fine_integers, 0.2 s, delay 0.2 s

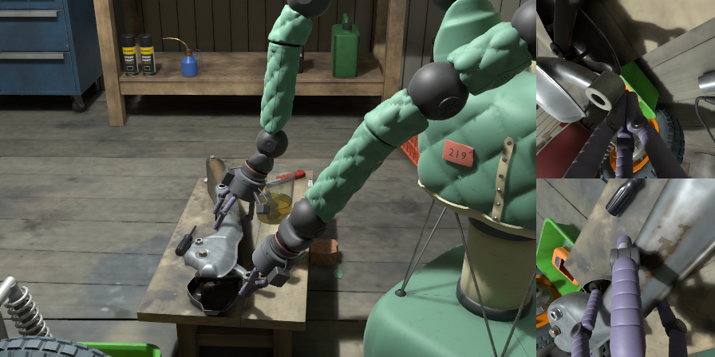R 385 -546 118, 41 -30 -86, -86 -44 -26, 77. L 507 -319 89, 30 -47 -83, -41 72 -56, 2. Camera 1195 512 891, -60 -66 -44, -74 68 -1
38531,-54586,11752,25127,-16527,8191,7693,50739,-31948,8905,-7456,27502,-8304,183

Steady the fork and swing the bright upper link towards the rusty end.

38541,-54247,11686,25207,-16498,8030,5857,44205,-35538,8907,-6213,28045,-8445,19
